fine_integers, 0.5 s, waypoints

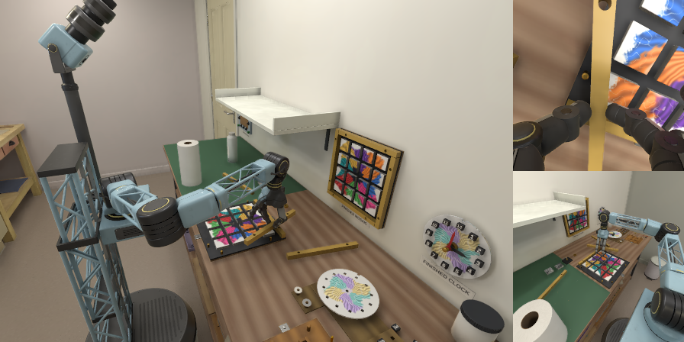R 650 -318 1052, 0 3 -100, -39 92 3, 15, tips 0 -20 175, 30 98 175, 0 18 178, -30 98 175. Base. Camera 213 -1168 1734, 36 84 -42, 92 -39 1
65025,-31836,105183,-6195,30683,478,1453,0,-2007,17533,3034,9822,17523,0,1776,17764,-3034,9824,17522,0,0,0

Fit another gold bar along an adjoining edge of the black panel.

53601,-34555,104510,-853,31314,681,28,0,-1433,17367,3034,9857,17512,0,689,17381,-3034,9857,17512,1,0,-6
